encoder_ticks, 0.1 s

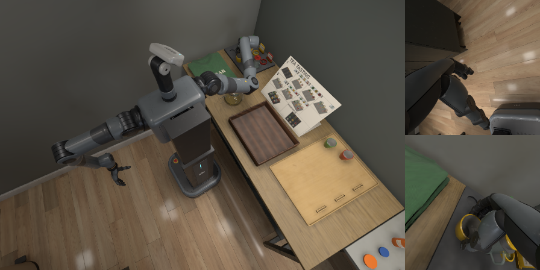R joints -18 57 31 84 68 -62 -16, 388 -708 908, -3 2 -100, 97 -23 -3, 55, tips 16 10 124, 27 82 125, 6 81 125, -13 42 57. L joints 16 94 -94 94 -94 34 -64, 97 472 683, -15 -50 -85, 44 -80 40, 96, tips 17 13 122, 29 -106 123, 6 -107 125, -18 -107 121. Torso joints 692. Base. Camera -473 118 2000, 37 -19 -91, -53 -85 -4
1843,2697,2400,3001,2823,1341,1871,55,16,10,124,27,82,125,6,81,125,-13,42,57,2225,3121,982,3120,974,2439,1320,96,17,13,122,29,-106,123,6,-107,125,-18,-107,121,692,0,0,2048

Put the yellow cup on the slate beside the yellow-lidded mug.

1837,2707,2415,3014,2827,1325,1881,67,17,3,124,28,89,125,6,89,125,-14,41,60,2225,3121,982,3119,974,2439,1319,96,17,13,122,29,-106,123,6,-107,125,-18,-107,121,692,0,0,2048
